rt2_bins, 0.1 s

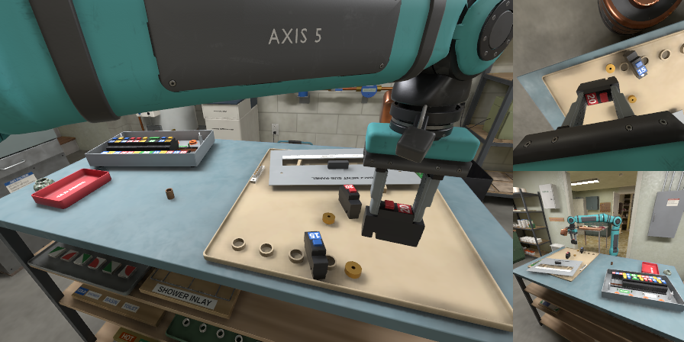R 525 -256 1040, -1 0 -100, -30 95 0, 44. Base. Camera 191 -280 1268, 66 57 -49, 63 -78 -6

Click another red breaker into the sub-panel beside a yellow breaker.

0 131 147 129 129 127 124 176 128 128 128
